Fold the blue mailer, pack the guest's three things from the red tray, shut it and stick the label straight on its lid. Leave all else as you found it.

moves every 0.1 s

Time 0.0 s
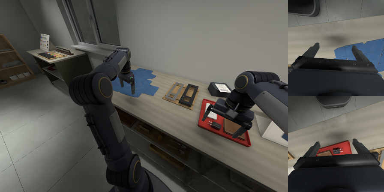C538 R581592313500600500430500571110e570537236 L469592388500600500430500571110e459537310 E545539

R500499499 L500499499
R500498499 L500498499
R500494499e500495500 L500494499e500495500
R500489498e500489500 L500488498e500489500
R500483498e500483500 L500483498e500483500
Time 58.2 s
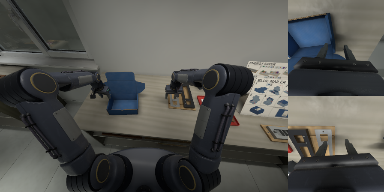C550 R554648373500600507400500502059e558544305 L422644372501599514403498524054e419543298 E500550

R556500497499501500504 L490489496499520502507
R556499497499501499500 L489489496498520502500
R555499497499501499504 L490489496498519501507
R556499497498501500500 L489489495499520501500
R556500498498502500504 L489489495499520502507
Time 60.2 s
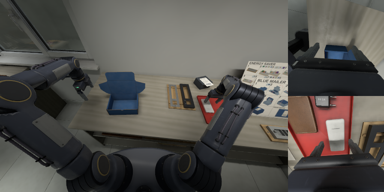C550 R637659369500600500400500507082e594569312 L401624366500600501498499600110e409543290 E500550

hold
R500499499
hold
hold
hold
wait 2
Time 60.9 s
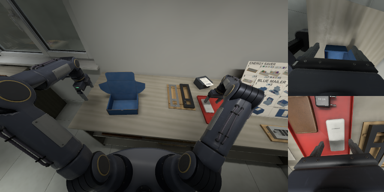C550 R637659369500600500400500507082e594569312 L401624366500600502498498600110e408543289 E500550

R499513498
R498526498
R499528499
R500520500
R500515499
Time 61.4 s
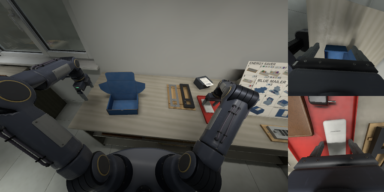C550 R636670369500600500400500507082e595574314 L401624366500600502498498600110e408543289 E500550

R499514498
R500509499
hold
hold
R499498499500500500460
R499499499500500500460
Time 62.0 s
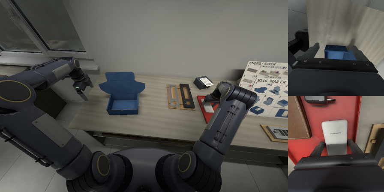C550 R636673369500600500400500507082e595576314 L401624366500600502498498600110e408543289 E500550

R500499499500500500460
R500499499500500500460
R500499499500500500490
R500499499500501500490
R500496499500501500490
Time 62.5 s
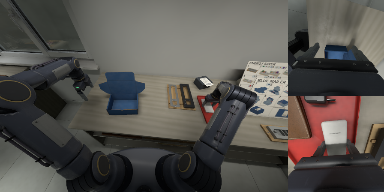C550 R636673369500600500400500508068e595576314 L401624366500600502498498600110e408543289 E500550

R500483499500500500500
R499471499
R499475500
R499489499
hold
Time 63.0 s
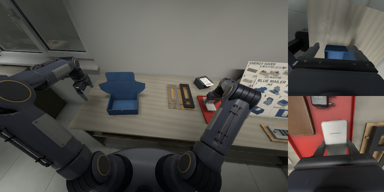C550 R636665369500600499400500508068e594572313 L401624366500600502498498600110e408543289 E500550

hold
hold
hold
R484481499500493500500
R467465498500487500500
R454460498501483500500
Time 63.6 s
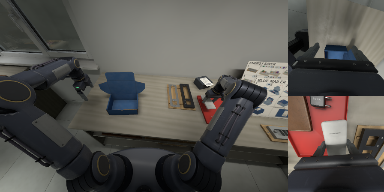C550 R630659369500600500400500499068e591565310 L401624365500600502498498600110e408543289 E500550

R450468496500482500500e476466488
R446480497500482500500
R443489496499482500500
R442495496500482501500
R442496495500482501500
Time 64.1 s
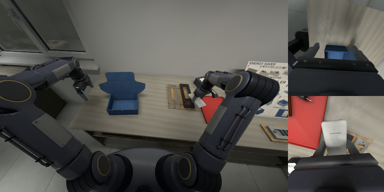C550 R603650368500600500405500467068e580551304 L401624366500600502498498600110e408543289 E500550

R442496495500483500500
R442496496500483500500
R443497496500483500500
R443497496500483501500
R441497495500482501500
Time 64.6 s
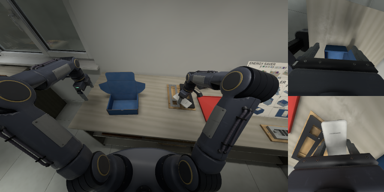C550 R570648366500600500422500438068e571545302 L401624366500600502498498600110e409543289 E500550

R443497495500483500500
R441497495500482500500
R443497496500483500500
R442497495500482501500
R443497496500483501500
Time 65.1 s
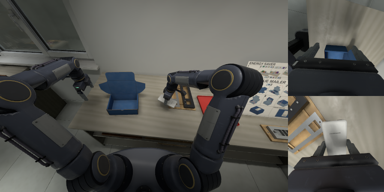C550 R543648365500600500443500418068e562543304 L401624366500600502498498600110e409543289 E500550

R443497496500483501500
R442497496500482500500
R442497495500482500500
R442497495500483500500
R442497497500484501500
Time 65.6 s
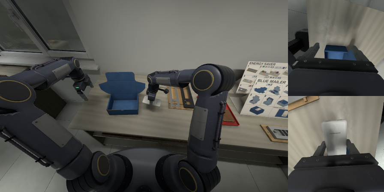C550 R511647363500600499473499404068e550545308 L401624366500600502498498600110e409543289 E500550

R444498498500486501500
R443498500500489501500
R443498502501491500500
R442498504501492500500
R444499504500493500500
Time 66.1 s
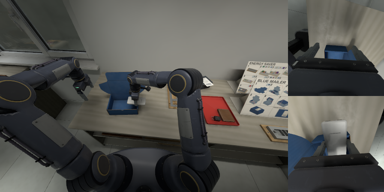C550 R481646365500600500491500400068e533552314 L401624366500600502498498600110e409543289 E500550

R443499504500493501500
R444501503501493501500
R451510503501494501500
R460522502500495500500
R477534501
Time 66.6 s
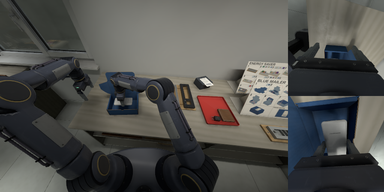C550 R456653366501600499502499400068e514567318 L402624365500600502498498600110e409543289 E500550

R489541499
R498544499
R501540499
R502529499
R501516499
